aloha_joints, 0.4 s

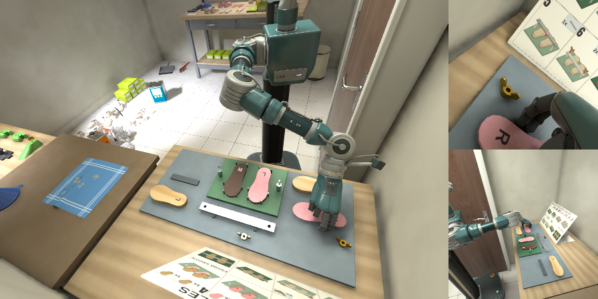R joints 95 10 -113 75 60 -71 98, 660 34 26, 1 0 -100, 94 -35 1, 60, tips 15 9 124, 24 84 125, 6 84 125, -10 40 66, -22 39 59. Torso joints 606. Base. Camera 976 -195 647, -71 -10 -70, -2 99 -12
[1.654, 0.167, -1.966, 1.317, 1.056, -1.231, 1.702, 0.62, 0.015, 0.009, 0.124, 0.024, 0.084, 0.125, 0.006, 0.084, 0.125, -0.010, 0.040, 0.066, -0.022, 0.039, 0.059, 0.606, 0.000, 0.000, 0.000]

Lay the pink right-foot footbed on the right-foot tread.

[1.646, 0.164, -1.968, 1.309, 1.050, -1.225, 1.702, 0.49, 0.015, 0.017, 0.124, 0.024, 0.076, 0.125, 0.006, 0.076, 0.125, -0.010, 0.040, 0.065, -0.021, 0.039, 0.059, 0.606, 0.000, 0.000, 0.000]
